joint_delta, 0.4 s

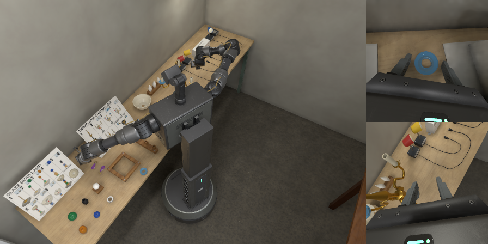R joints 116 63 -126 121 -67 -35 -9, 538 -481 328, 57 -29 -77, -47 -88 -1, 46. L joints 50 62 -117 56 16 4 -74, 521 660 17, 68 3 -73, 4 -100 0, 76. Torso joints 935. Base. Camera -777 507 1752, 50 -31 -80, -57 -82 -4

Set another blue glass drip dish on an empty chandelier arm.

R500500500501500500500500 L500500500500500501500490
